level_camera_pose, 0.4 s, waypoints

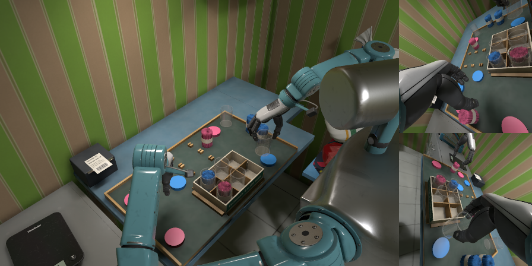R 207 660 769, 0 100 1, -100 0 -4, 45, tips 15 16 124, 22 77 125, 4 77 125. L -105 667 579, 1 100 -1, 3 -1 -100, 52, tips 15 -13 125, 21 -80 125, 4 -81 125. Base. Camera 824, -1 64 77, 100 2 0
R552665442500600501400500496045t500500500i500500500m500500500 L474667395501600499503499400052t500500500i500500500m500500500 B500500500

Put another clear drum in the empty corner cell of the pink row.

R539668429500600500400500496030t501511498i500493499m500496498 L454671390500600499503499400053
